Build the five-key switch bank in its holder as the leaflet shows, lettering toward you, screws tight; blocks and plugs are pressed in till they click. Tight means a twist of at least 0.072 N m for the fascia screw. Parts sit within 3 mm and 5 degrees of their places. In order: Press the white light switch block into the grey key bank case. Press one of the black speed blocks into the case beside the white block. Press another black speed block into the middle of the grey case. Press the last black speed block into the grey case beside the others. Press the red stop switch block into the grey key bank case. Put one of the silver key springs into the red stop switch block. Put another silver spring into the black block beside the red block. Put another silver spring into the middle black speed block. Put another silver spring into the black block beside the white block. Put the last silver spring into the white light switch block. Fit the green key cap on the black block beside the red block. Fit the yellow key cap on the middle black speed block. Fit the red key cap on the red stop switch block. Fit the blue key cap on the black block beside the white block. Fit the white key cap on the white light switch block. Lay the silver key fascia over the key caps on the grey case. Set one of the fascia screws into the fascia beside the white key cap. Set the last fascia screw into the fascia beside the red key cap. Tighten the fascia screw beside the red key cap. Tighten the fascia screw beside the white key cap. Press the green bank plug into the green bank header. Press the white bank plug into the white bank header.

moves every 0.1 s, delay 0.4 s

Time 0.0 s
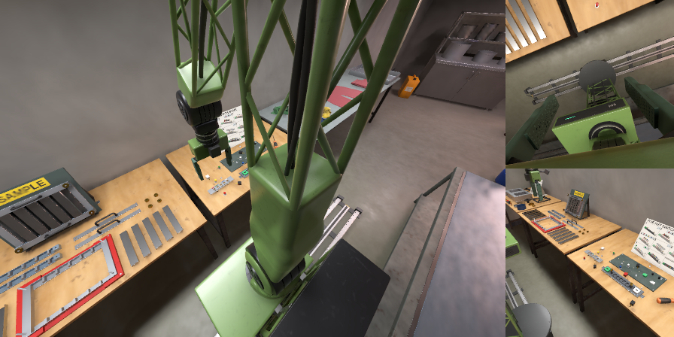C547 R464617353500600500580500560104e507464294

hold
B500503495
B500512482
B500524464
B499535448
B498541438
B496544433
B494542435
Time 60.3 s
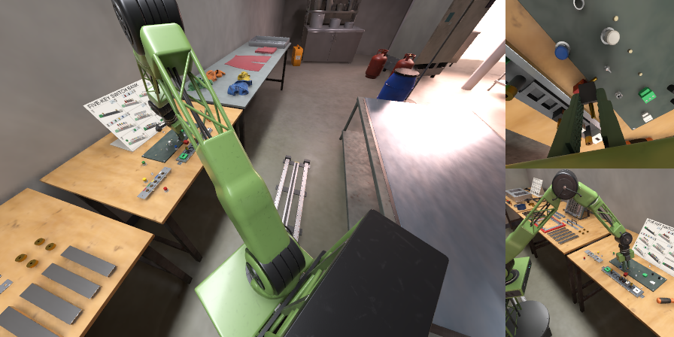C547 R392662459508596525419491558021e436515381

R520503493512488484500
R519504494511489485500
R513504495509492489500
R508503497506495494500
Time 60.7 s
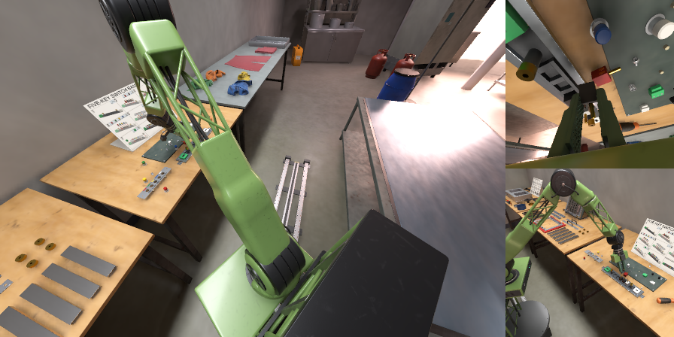C547 R400662456520589541411499545021e434514377

R504502498503497497500
hold
hold
hold
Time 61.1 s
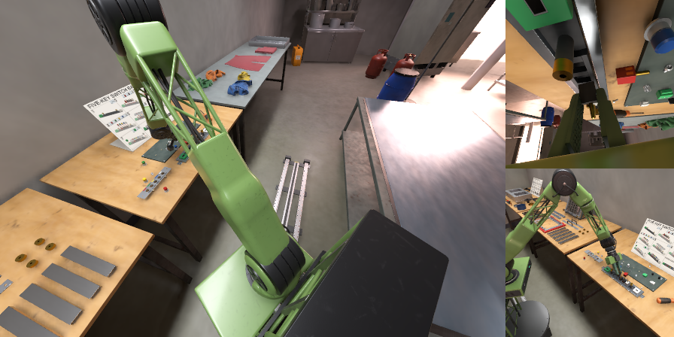C547 R408663454529576558406512531021e429515375

R500501500
R501503501
R501504501
R500503501500501501500
R500502501
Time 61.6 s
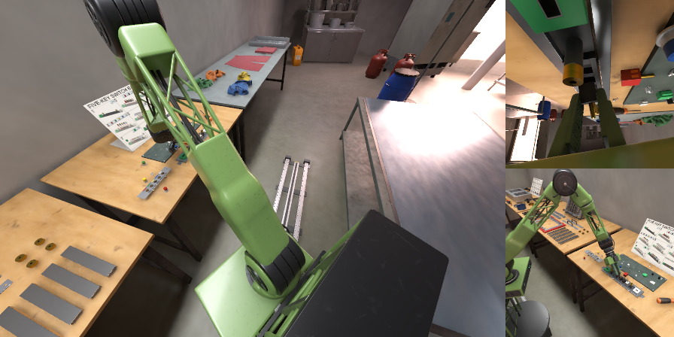C547 R408663454529574560405513529021e429515375

R499501502500500500500
R499501503501499500500
R499501502504500501500
R500501501507500503500
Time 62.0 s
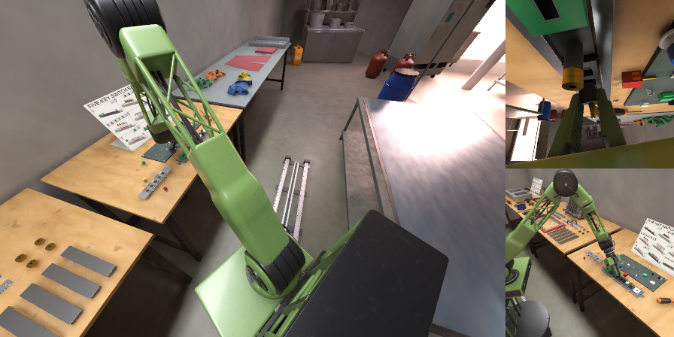C547 R408665454529575560405513530021e428516375

R500502500509500504500
R501503500510500504500
R501505500509500503500
R501505500507500502500
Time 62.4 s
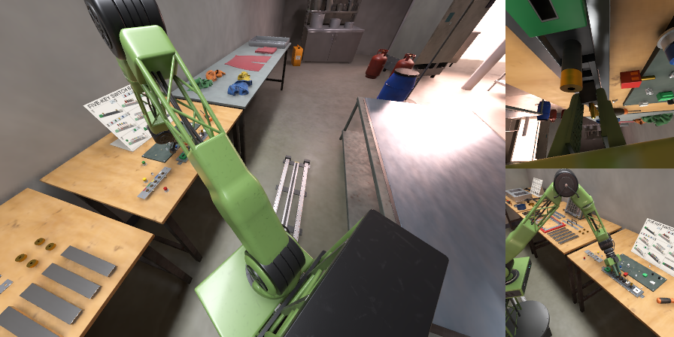C547 R408665455528573563405511530021e427517376

R501505500504500502500
R501505501
R501505501
R501506502
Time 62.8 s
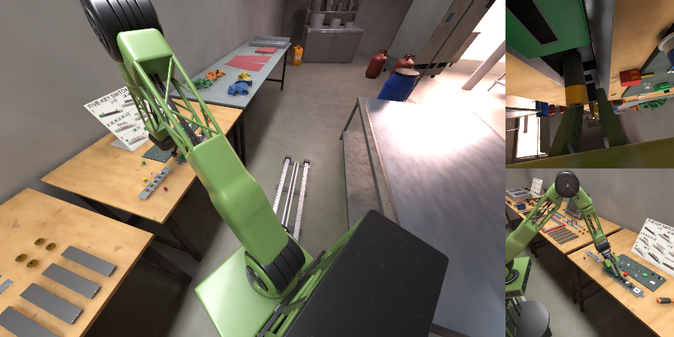C547 R408666454525566571405502531021e425518376

hold
R501504502
R500502501
R500500500
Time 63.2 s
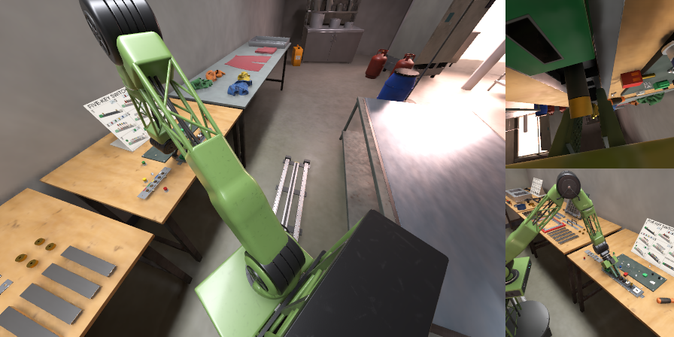C547 R408667454523564574405499531021e424520377

hold
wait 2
R500500500500500500511
hold
hold
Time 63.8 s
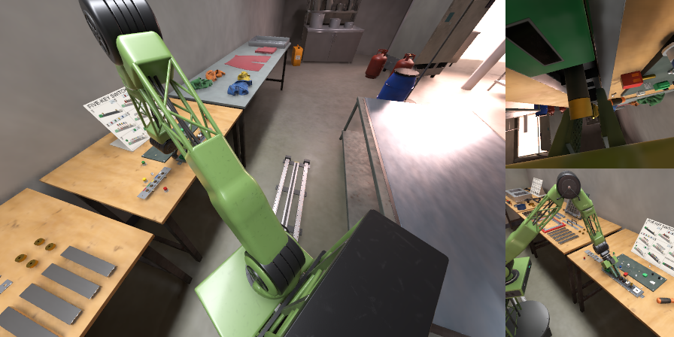C547 R408667454523564573405500531021e424519376

hold
R500500501
R500496501
R500491501500501501500
R499483500498504503500
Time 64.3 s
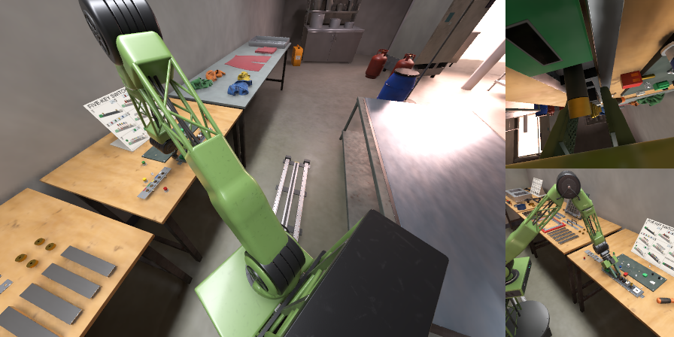C547 R408667454523564573405500531032e424519376

R497478501495509507500
R495480502492514511500
R493486503490518515500
R492493503490520517500
R492497503490521518500
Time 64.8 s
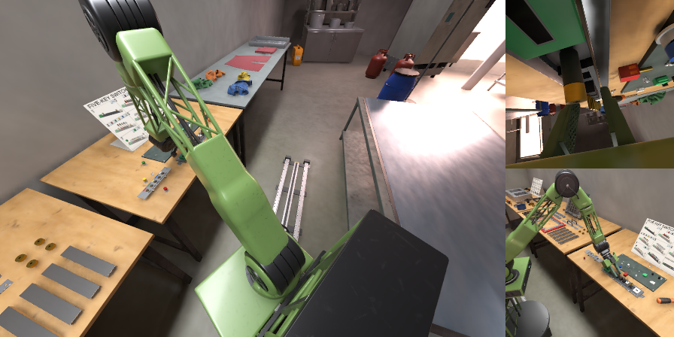C547 R408663454524565572406498533032e426517374

R491501503489521518500
R490504503489521518500
R490506504489521518500
R491507504489521518500
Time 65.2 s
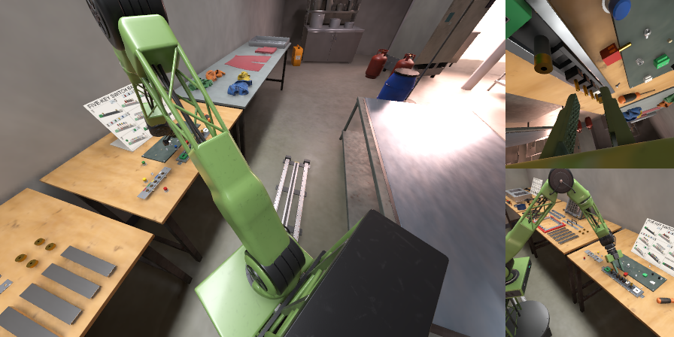C547 R405657455525580554421484560032e434510373

R491508503489521518500
R490509503489522518500
R490510503489521518500
R491509503490520518500
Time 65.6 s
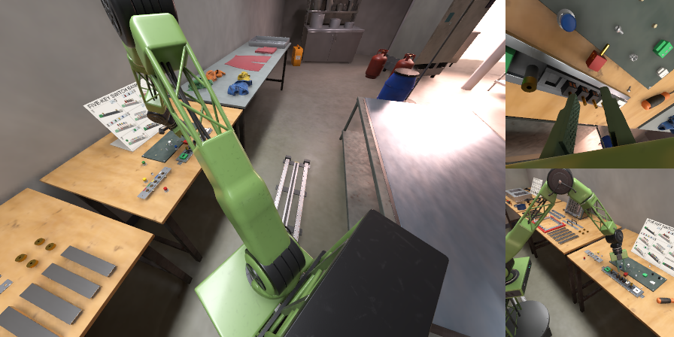C547 R402658457518591536445478581032e437511377

R492509503490520517500
R491509503490519517500
R491509503491517516500
R494506502493513512500
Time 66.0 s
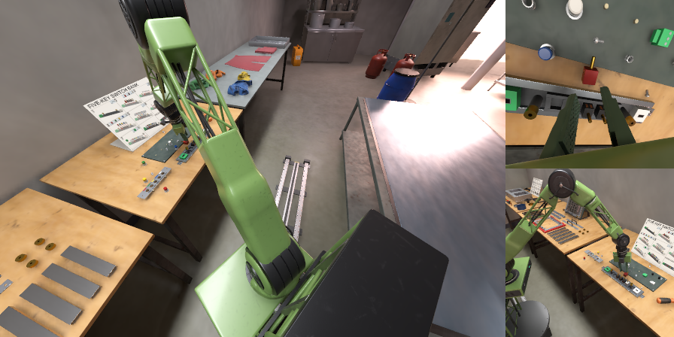C547 R397661458501598519479482596032e442513383

R496504501495509508500
hold
hold
R500501499
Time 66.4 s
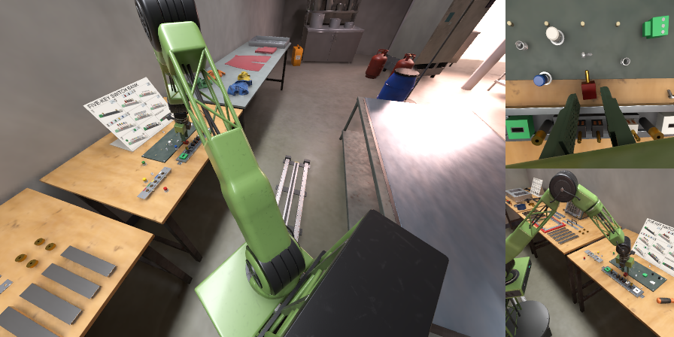C547 R393665460479597507512495599032e447517391

hold
hold
hold
R500502500
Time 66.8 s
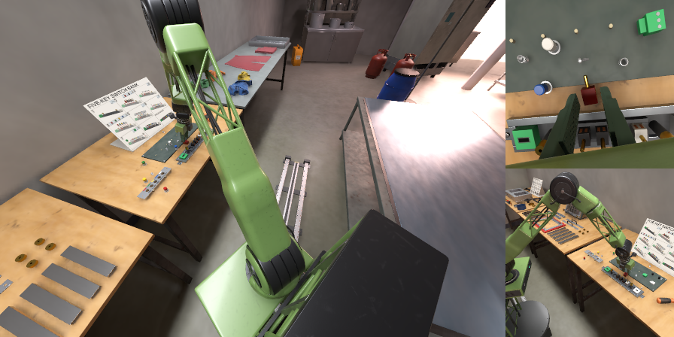C547 R392666460475597506518499598032e448517392

R500504500500501500500
R500506499
R500506499
R500506500500501500500
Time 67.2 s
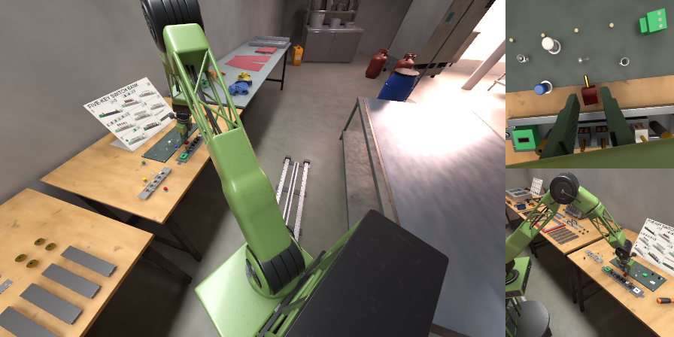C547 R392666460475597506518499598032e448517392

R501506500
R500505500499501500500
R500505500
R500506500500501500500
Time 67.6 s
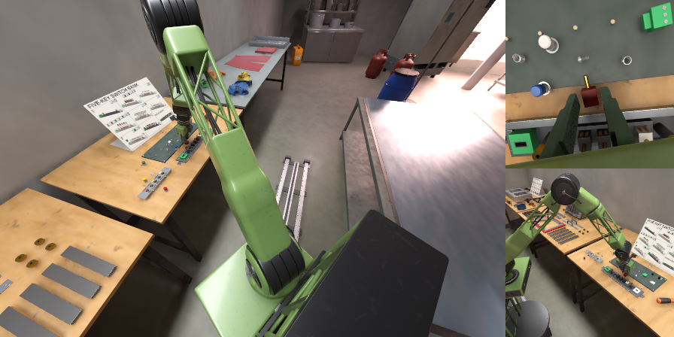C547 R392669460475597506519499598032e447518393

R501506499
R500506499
R500505500
hold
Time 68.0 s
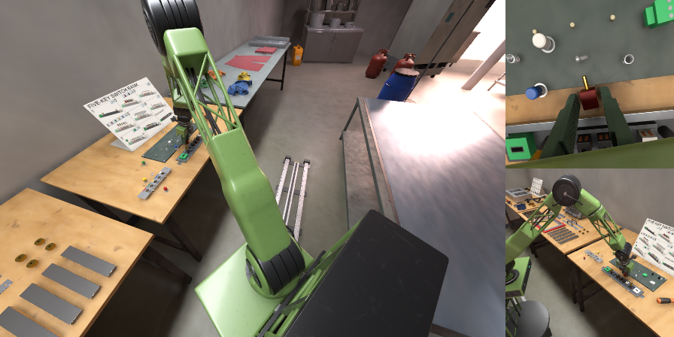C547 R392671460475597505520500598032e447520394

hold
R500500500500500501480
hold
hold
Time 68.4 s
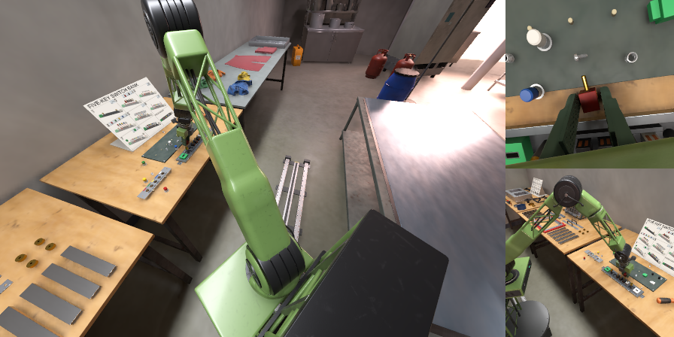C547 R392673460475597506521500598032e446521395

hold
hold
hold
hold
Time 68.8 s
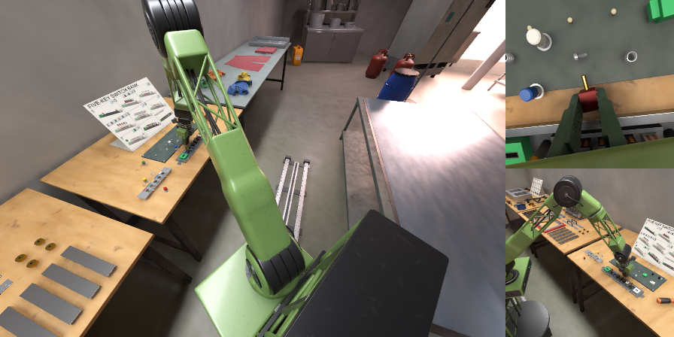C547 R392673460474596506521500598022e446521395

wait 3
R500499500
R499496500500501500500
R498492500499502499500
R495488499498506499500
R491485499497511498500
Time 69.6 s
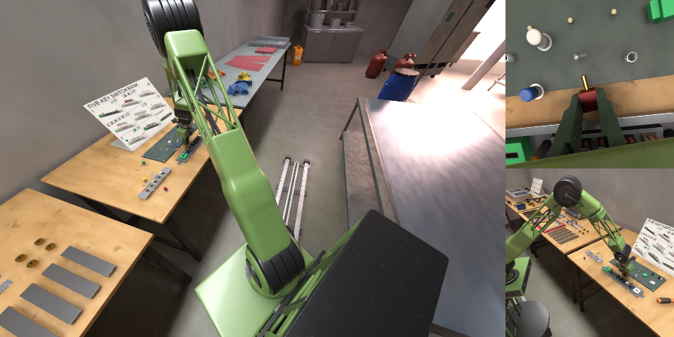C547 R392673460474596506521500598021e446521395

R485484498496517498500
R481486498495521497500
R479490498495524497500
R478493498496525497500
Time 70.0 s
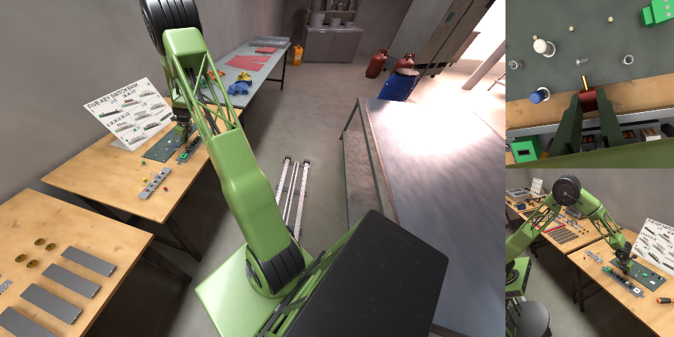C547 R390668459476597505530502595021e446519392

R479496498497525497500
R478497498497525496500
R479499499498526496500
R478500498500527497500
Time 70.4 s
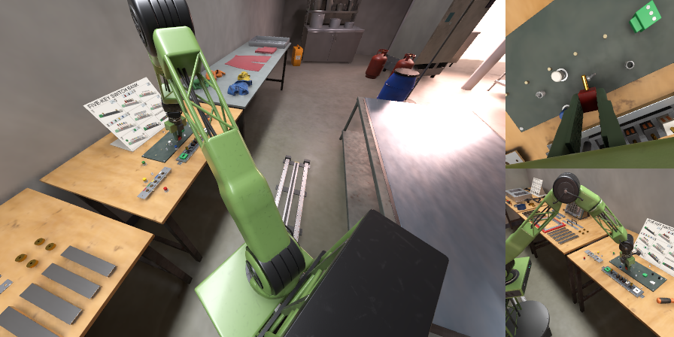C547 R383664459481598506556506582021e442518389

R479501498502527498500
R479501498502527498500
R479502499503527498500
R479504499504526499500
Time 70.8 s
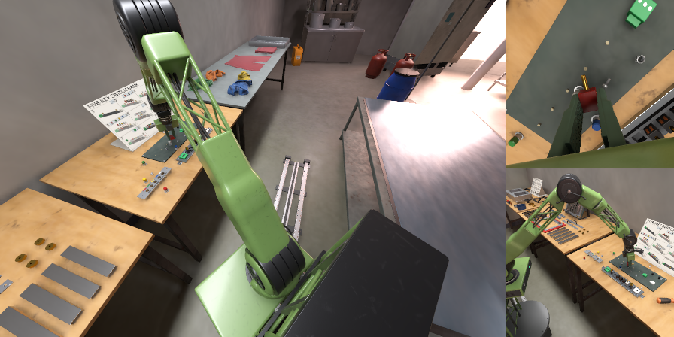C547 R374663458489599508583505556021e434521387

R480509499505525499500
R482512499505523500500
R486511499504517500500
R491508499503511501500
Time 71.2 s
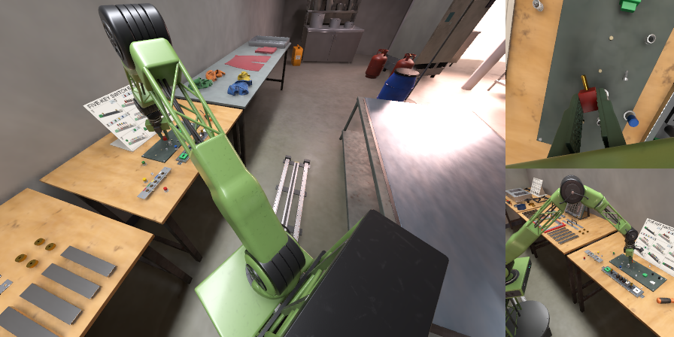C547 R364664457497599515599500514021e424525383

R496508500502506501500
R499508500
R500506500
R500504500
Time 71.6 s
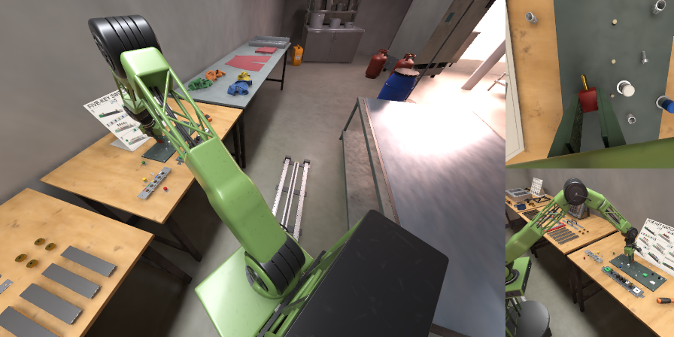C547 R357668457502598521599500488021e417530382

hold
hold
R500500500499500500511
hold
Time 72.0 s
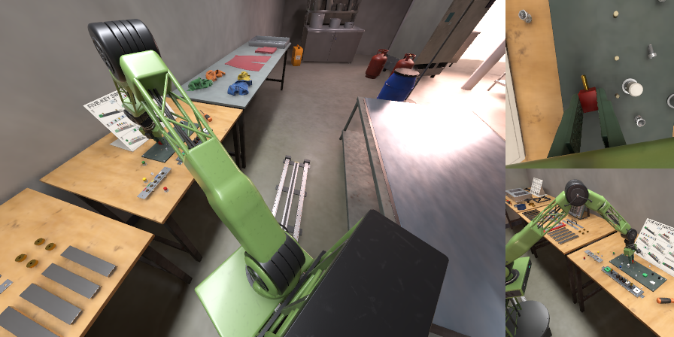C547 R357671457502598522599501486021e416531382

hold
hold
hold
hold
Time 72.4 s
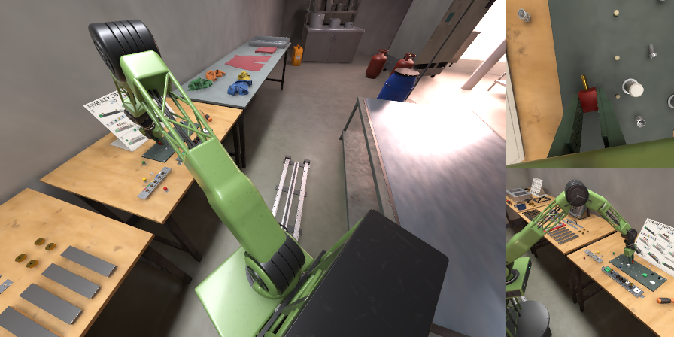C547 R357671457502598521599501486024e416531383

hold
R500500500497500500500
R500500499493500500500
R501500499486500501500
R500500498479500503500
R500500498474500504500
R499499497471500504500
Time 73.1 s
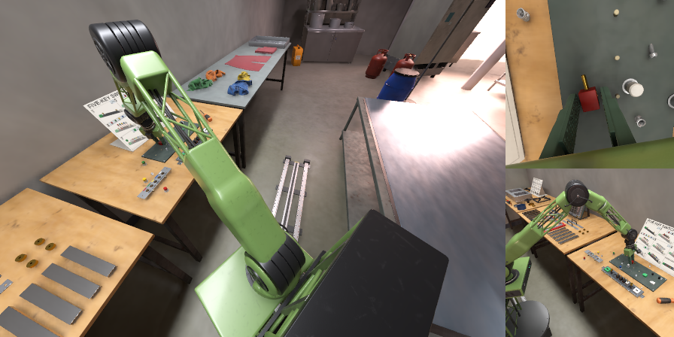C547 R357671457502598519599500486032e416532383

R499498497470500505500
R499498498470500505500
R499497498470500504500
R499497497469500504500
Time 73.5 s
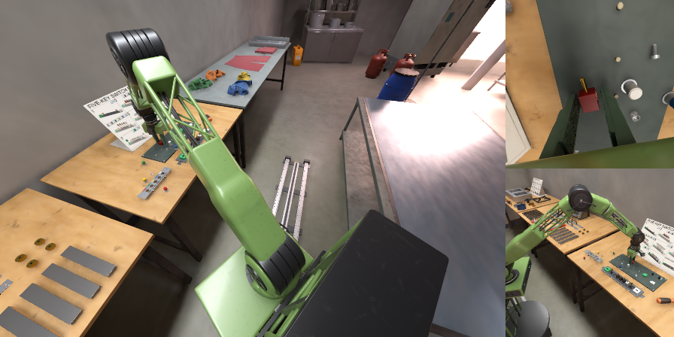C547 R357671456499600492599500486032e419538392

R500498498470500504500
R500498498473500504500
R500498499479500503500
R501498499486500502500
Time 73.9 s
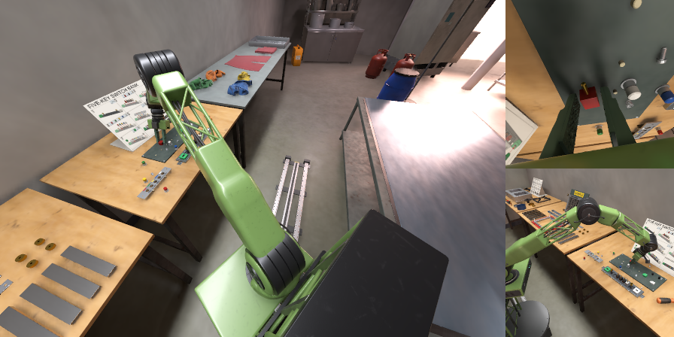C547 R357669455493588452599500486032e421554406

R500499499493500501500
hold
R500501500499500500500
hold
